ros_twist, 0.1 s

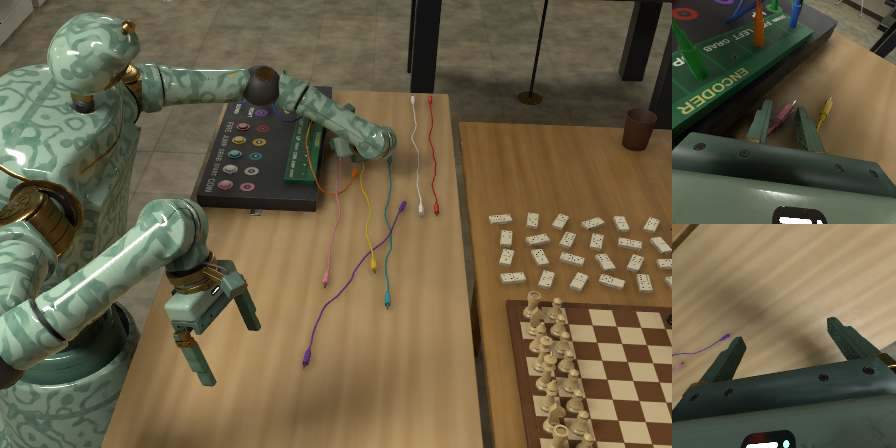R 489 -444 993, 32 -13 -94, -38 -92 -1, 110. L 590 487 775, -43 75 -50, 87 49 0, 31. Base. Camera 692 -1249 1840, -5 80 -60, 100 7 1

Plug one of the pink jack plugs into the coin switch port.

right_twist: {linear: {x: 0.000, y: 0.000, z: 0.000}, angular: {x: 0.00, y: 0.00, z: 0.00}}
right_gripper: {position: 0.110}
left_twist: {linear: {x: -0.010, y: 0.001, z: -0.009}, angular: {x: 0.05, y: -0.06, z: 0.00}}
left_gripper: {position: 0.000}
cmd_vel: {linear: {x: 0.000, y: 0.000}, angular: {z: 0.00}}
